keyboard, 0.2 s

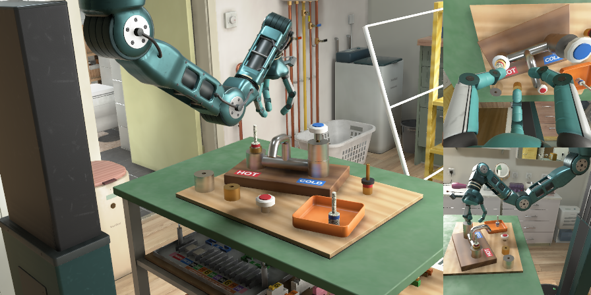R 114 409 1506, 1 100 0, 22 0 -98, 46, tips 0 -31 152, 27 16 152, -27 16 152. Base. Camera 631, -2 32 95, 100 6 0

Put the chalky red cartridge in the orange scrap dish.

> a28 f7 w17 q7 x1
